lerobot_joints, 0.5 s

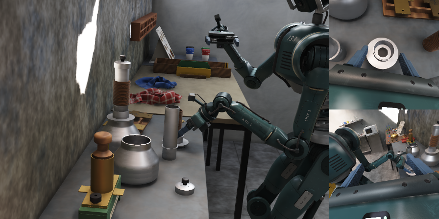R joints 28 38 3 116 -55 85 -38, 361 -157 1192, -9 99 -13, 100 8 -2, 110. L joints 3 -2 -9 116 4 -73 172, 497 135 875, 69 -20 -70, -28 -96 0, 80. Torso joints 428. Base. Camera 423 1609 1393, 9 -96 -28, -99 -11 6
{"right_j1.pos": 28.1, "right_j2.pos": 38.1, "right_j3.pos": 3.4, "right_j4.pos": 116.4, "right_j5.pos": -54.6, "right_j6.pos": 85.3, "right_j7.pos": -37.7, "right_grip.pos": 100, "left_j1.pos": 2.6, "left_j2.pos": -2.2, "left_j3.pos": -8.5, "left_j4.pos": 115.6, "left_j5.pos": 4.4, "left_j6.pos": -73.3, "left_j7.pos": 171.8, "left_grip.pos": 73, "t1.pos": 428.1, "forward.pos": 0.0, "left.pos": 0.0, "turn_left.pos": 0.0}

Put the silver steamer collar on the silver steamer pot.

{"right_j1.pos": 28.1, "right_j2.pos": 38.1, "right_j3.pos": 3.4, "right_j4.pos": 116.4, "right_j5.pos": -54.5, "right_j6.pos": 85.3, "right_j7.pos": -37.7, "right_grip.pos": 100, "left_j1.pos": 4.3, "left_j2.pos": -3.0, "left_j3.pos": -8.3, "left_j4.pos": 109.7, "left_j5.pos": 4.4, "left_j6.pos": -69.2, "left_j7.pos": 171.3, "left_grip.pos": 73, "t1.pos": 428.1, "forward.pos": 0.0, "left.pos": 0.0, "turn_left.pos": 0.0}
